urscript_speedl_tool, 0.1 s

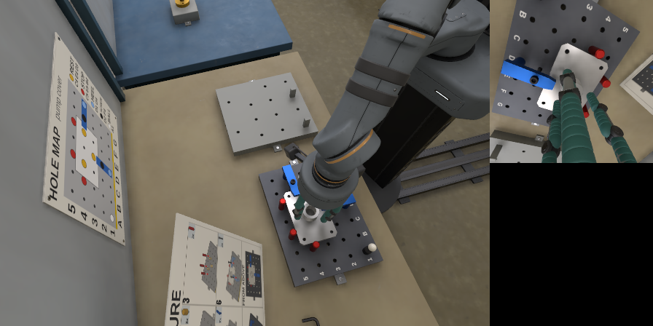R 129 658 226, -1 100 0, -12 0 -99, 54. Base. Camera 1606, -4 88 47, 100 4 0

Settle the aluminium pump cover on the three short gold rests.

speedl(in_tool([0.000, 0.001, 0.034, 0.02, 0.02, 0.02]), a=5)
rq_move(147)
set_base([0.000, 0.000, 0.00])
